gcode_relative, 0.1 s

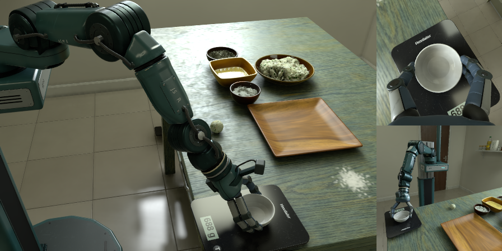R 592 -391 47, 58 -25 -78, -40 -91 -1, 77, tips 0 -48 122, 10 43 123, -10 43 123. Camera 358 -861 648, 15 79 -60, 98 -19 0

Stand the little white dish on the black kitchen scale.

G91 G1 X0.0 Y0.0 Z0.0 A0.0 B0.0 C0.0 S80.3
M100 (thumb) 0.0 -1.6 -0.2
M100 (index) 0.0 1.5 0.0
M100 (middle) 0.0 1.6 -0.1
